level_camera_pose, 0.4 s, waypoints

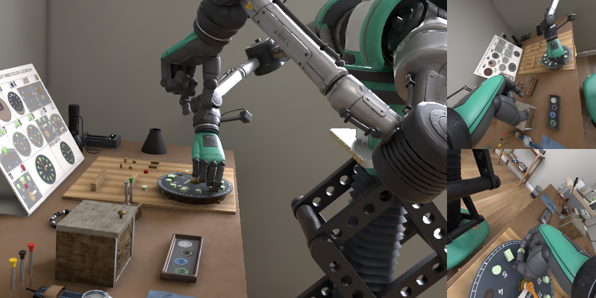R 10 391 1076, -1 100 -1, 20 -1 -98, 3, tips 18 33 106, 18 58 108, 7 45 63, -11 43 56, -22 42 51. L -36 144 780, 0 100 0, 59 0 -81, 17, tips 15 -24 124, 15 -69 126, 7 -43 74, -10 -40 66, -21 -39 60. Base. Camera 1206, 2 26 97, 100 -10 0
R502598519499600499520499402003t500500500i500500500m500500500r500500500l500500500 L491536445500600500559500419017t500500500i500500500m500500500r500500500l500500500 B500500500

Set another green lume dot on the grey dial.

R502598518499600499521499402000t500504498i501494497l501499501 L491536445500600500559500420018r500500499
